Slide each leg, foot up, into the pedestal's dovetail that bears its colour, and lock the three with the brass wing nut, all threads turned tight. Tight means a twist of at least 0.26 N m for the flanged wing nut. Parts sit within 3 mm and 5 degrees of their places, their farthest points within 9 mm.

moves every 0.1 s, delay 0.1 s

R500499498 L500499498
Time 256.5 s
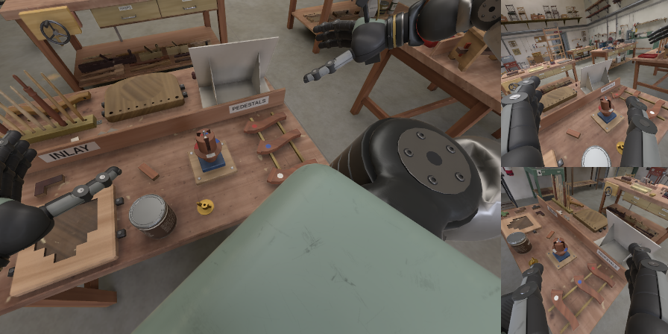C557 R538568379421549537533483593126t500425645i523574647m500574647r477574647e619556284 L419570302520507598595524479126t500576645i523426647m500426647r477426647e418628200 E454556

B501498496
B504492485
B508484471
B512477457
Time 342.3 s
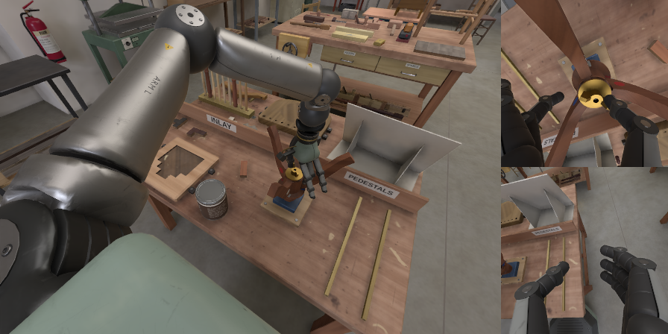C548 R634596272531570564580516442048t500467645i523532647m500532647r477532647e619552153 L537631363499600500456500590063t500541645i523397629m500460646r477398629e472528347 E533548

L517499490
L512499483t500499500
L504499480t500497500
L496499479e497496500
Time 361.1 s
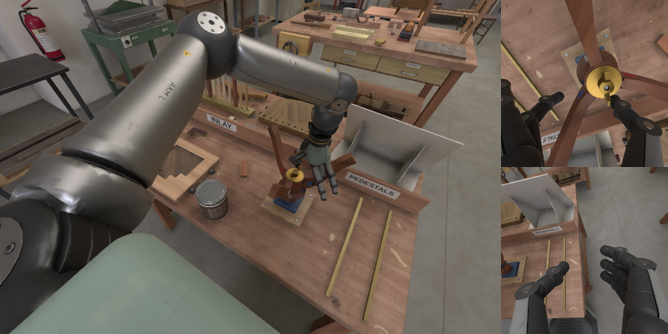C548 R634596271532571563580516442048t500467645i523532647m500532647r477532647e619552151 L543632361498600501454498589069t500547645i523397629m500460646r477398629e477529344 E533548

L497496496
L491494500
L492493500
L496491498t500476493
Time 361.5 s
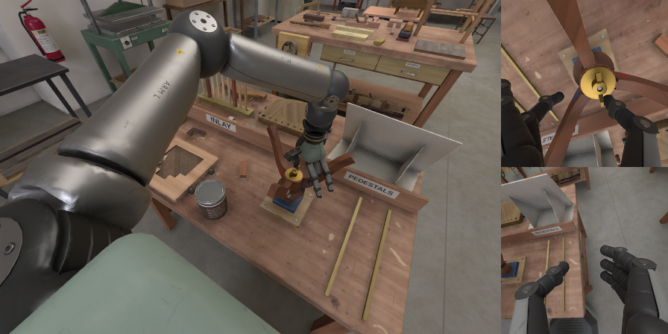C548 R633596271531570564580516442048t500467645i523532647m500532647r477532647e618552152 L538632364499600500455500589053t500532643i523397629m500460646r477398629e472529346 E533548

L500482496t500482495
L501472497t500492498
L497459495t500511504
L491451491t500523506e489470492
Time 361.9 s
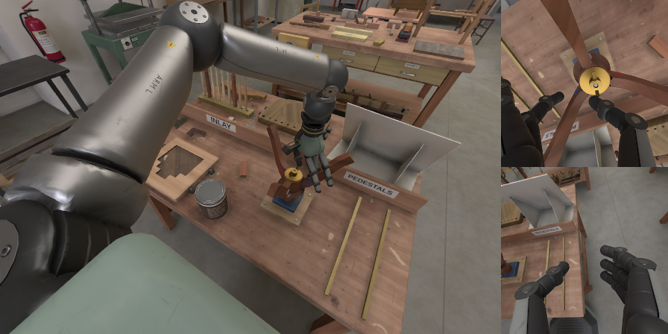C548 R633596272531570564580516442048t500467645i523532647m500532647r477532647e618552153 L538623364499600500456500590036t500515639i523397629m500460646r477398629e469523346 E533548

L483450484t500524505e482467491
L478454478e477466489
L478465477t500509501e478473490
L480474479e480482493
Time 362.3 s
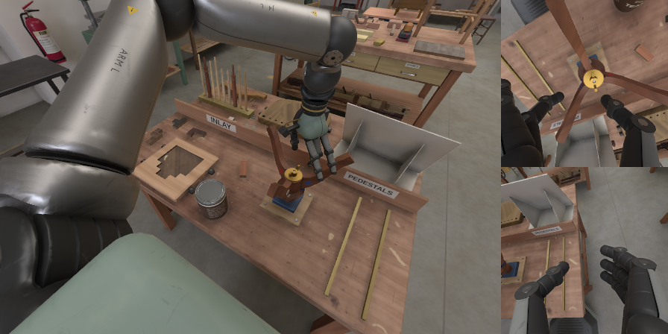C548 R633596272531570564580516443048t500467645i523532647m500532647r477532647e618552153 L531602357500600500456500590059t500538645i523397629m500460646r477398629e459508342 E533548

L486485485
L492492493
L496497497t500501500
hold
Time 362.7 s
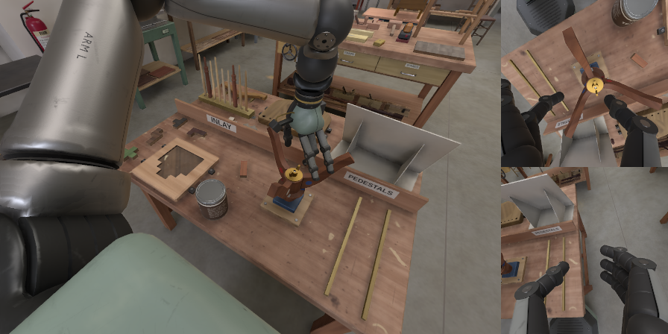C548 R634596272531570564580516442048t500467645i523532647m500532647r477532647e619552153 L526596352499600500456500590062t500540645i523397629m500460646r477398629e455506341 E533548

hold
hold
hold
hold
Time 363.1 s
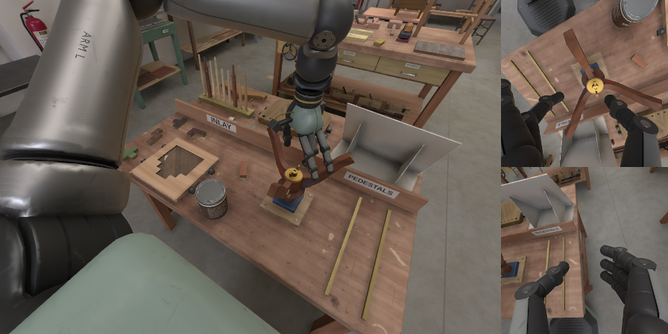C548 R634596272531570564580516442048t500467645i523532647m500532647r477532647e618552153 L526596352499600500456500590062t500541645i523397629m500460646r477398629e455506341 E533548

hold
hold
hold
hold
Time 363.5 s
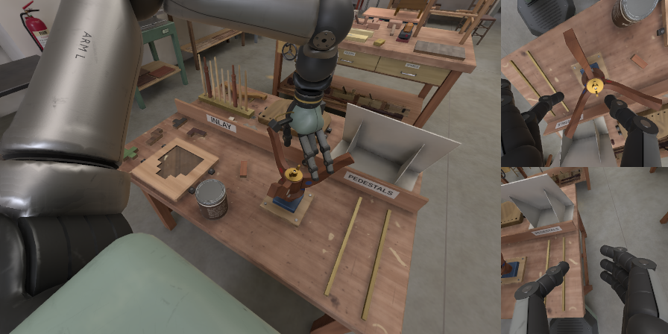C548 R634596272531570564580516442048t500467645i523532647m500532647r477532647e618552153 L526596352499600500456500590062t500541645i523397629m500460646r477398629e455506341 E533548

hold
hold
hold
hold
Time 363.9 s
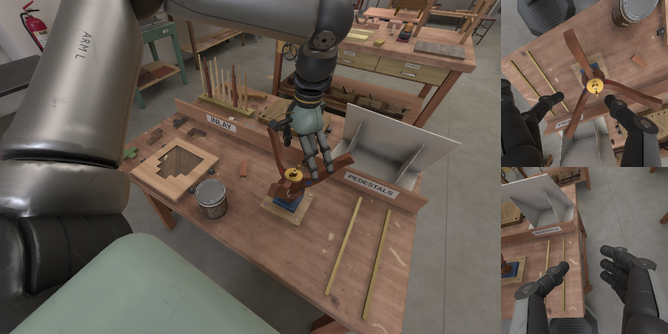C548 R634596272531570564580516442048t500467645i523532647m500532647r477532647e618552153 L526596352499600500456500590062t500541645i523397629m500460646r477398629e455506341 E533548

done
